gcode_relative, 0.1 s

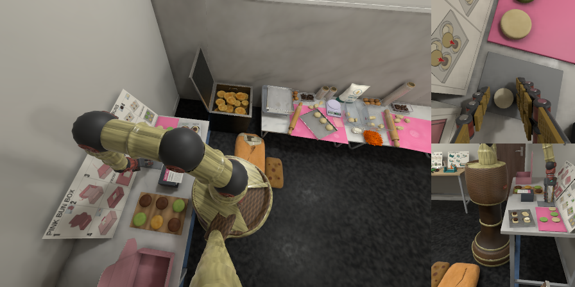R 583 89 33, 17 -33 -93, -76 -64 8, 42. Base. Camera 12 141 1031, 23 -38 -90, -85 -53 1

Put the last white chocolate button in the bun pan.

G91 G1 X0.3 Y0.3 Z0.3 A0.0 B0.0 C0.0 S25.0
